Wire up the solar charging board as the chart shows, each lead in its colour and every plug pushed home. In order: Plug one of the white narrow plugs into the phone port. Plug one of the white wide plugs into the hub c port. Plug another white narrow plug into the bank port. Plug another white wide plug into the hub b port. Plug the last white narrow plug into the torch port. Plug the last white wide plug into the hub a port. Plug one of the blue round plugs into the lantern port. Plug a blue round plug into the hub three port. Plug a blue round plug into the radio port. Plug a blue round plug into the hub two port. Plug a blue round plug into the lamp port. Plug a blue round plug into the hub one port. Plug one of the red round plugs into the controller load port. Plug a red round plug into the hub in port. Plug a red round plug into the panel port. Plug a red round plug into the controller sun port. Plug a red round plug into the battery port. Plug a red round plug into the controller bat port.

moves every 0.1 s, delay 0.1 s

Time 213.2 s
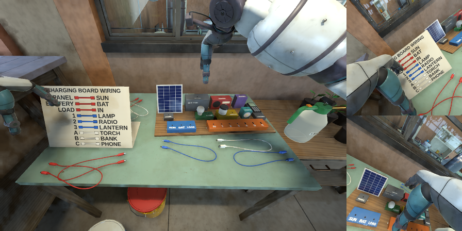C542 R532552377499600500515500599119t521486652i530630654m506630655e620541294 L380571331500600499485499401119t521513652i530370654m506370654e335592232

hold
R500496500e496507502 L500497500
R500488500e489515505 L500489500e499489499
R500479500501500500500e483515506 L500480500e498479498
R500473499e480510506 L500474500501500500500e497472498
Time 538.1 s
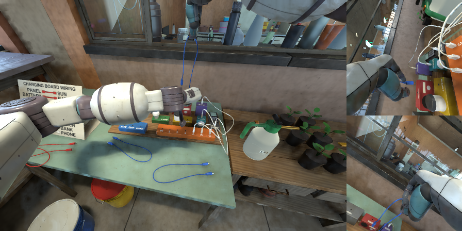C542 R517522391504596529515470594000t524548634i528564636m509555580e611507297 L517597388485570570413524458010t522463653i523421655m509446593e388566321

Le495499498
hold
hold
hold
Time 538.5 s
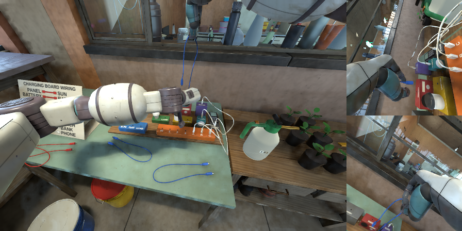C542 R517522391504596529515470594000t524548634i528564636m509555580e611507297 L516597387485569570413524458010t522463653i523421655m509446593e387566320

hold
hold
L501501498
L501501496
hold
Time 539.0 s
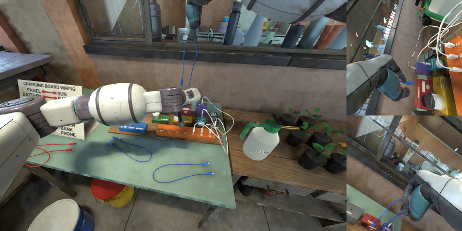C542 R517522391504596529515470594000t524548634i528564636m509555580e611507297 L516597387485570570413524458010t522463653i523421655m509446593e387566320

hold
hold
hold
hold
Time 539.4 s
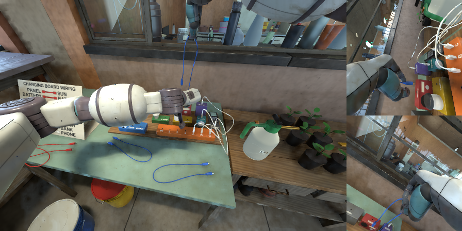C542 R517522391504596529515470594000t524548634i528564636m509555580e611507297 L516598386485570570413524458010t522463653i523421655m509446593e387566320

L501500500t500496500i501505500
Lt500494500i501507500
L502500501i501507500
L502500501t500495500i501507500
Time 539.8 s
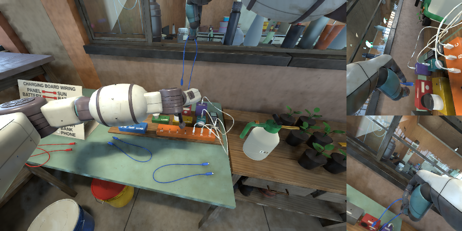C542 R517522391504596529515470594000t524548634i528564636m509555580e611507297 L516598386485570570413524458005t522460653i524424655m509446593e387566321

L502499501t500495500i501507500
Lt499498500
L501500500t500497499i500505498m500500499
Lt500496498i500505497m500500496
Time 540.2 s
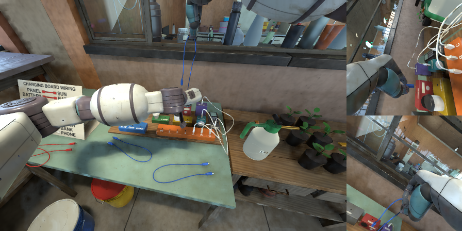C542 R517522391504596529515470594000t524548634i528564636m509555580e611507297 L517597386485570570413524458000t522455654i525432656m509446593e388566321

Lt501495498
Li501504499m500500496
Lm500500496
Lm500500496
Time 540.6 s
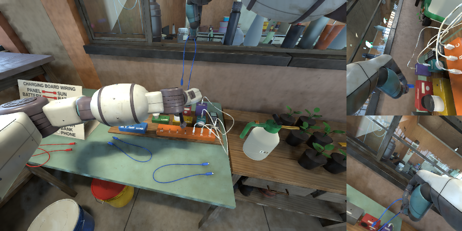C542 R517522391504596529515470594000t524548634i528564636m509555580e611507297 L517598386485570570413524458000t521454653i525433654m509446589e388566321

Lm500500496
Li500503499m500500498
Lt500501500i499499500m500500501
Lt500506500i499491500m500500506
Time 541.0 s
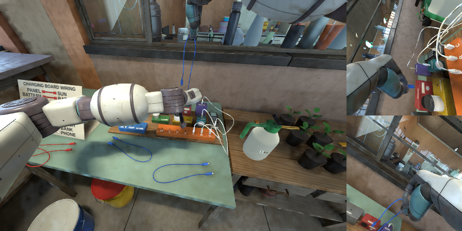C542 R517522391504596529515470594000t524548634i528564636m509555580e611507297 L517598386485570570413524458000t522454652i525434655m509446584e388566321

Lt500510501i498486501m500500507
Li499488500m500500506
Li499493500
hold
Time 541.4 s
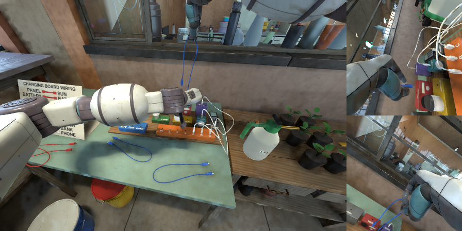C542 R517522391504596529515470594000t524548634i528564636m509555580e611507297 L517598386485570570413524458008t521462653i523422655m509446591e388566321

hold
hold
L501499502
L501499504
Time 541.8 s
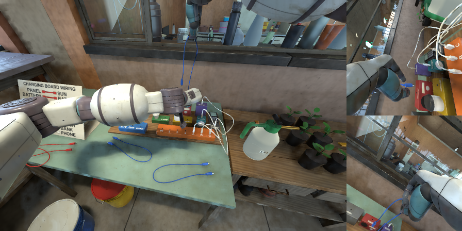C542 R517522391504596529515470594000t524548634i528564636m509555580e611507297 L517598386485570570413524458011t522464653i523420655m509446593e388566321

hold
hold
L500500500
hold
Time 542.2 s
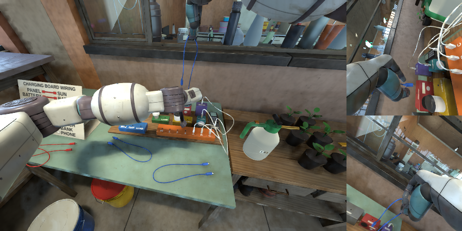C542 R517522391504596529515470594000t524548634i528564636m509555580e611507297 L517597387485570570413524458011t522464653i523420655m509446593e388566321

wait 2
L501499502
L501498504
L501498503
hold
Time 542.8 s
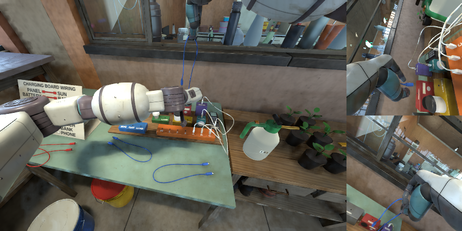C542 R517522391504596529515470594000t524548634i528564636m509555580e611507297 L518597388485570570413524458011t522464653i523420655m509446593e389566321

hold
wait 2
L501499501t500495500i500503500
L502499502t500494500i501505500e502496502
Lt500494500
